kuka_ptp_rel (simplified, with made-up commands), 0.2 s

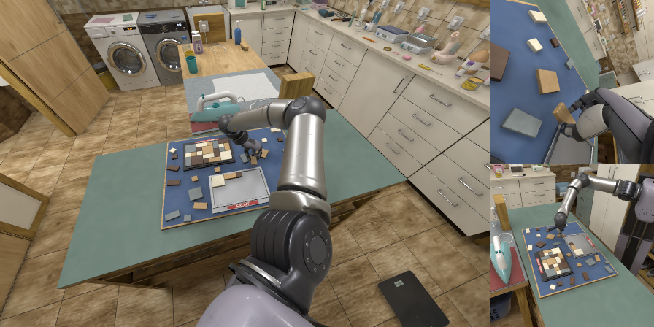R joints 130 72 18 87 93 95 -35, 322 -481 58, -12 15 -98, -79 -61 0, 11, tips 13 23 104, 13 56 105, 6 38 54, -8 36 48. Torso joints 828. Base. Head -57 52. Camera 91 -66 634, 34 -51 -79, -84 -55 0

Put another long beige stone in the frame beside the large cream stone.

PTP_REL {A1 -3.11, A2 -5.19, A3 3.17, A4 6.74, A5 3.91, A6 -1.49, A7 7.87}
GRIP(0.0)
SET_thumb({thumb_x 0.0, thumb_y 1.0, thumb_z -0.5})
SET_index({index_x 0.4, index_y -1.2, index_z -0.5})
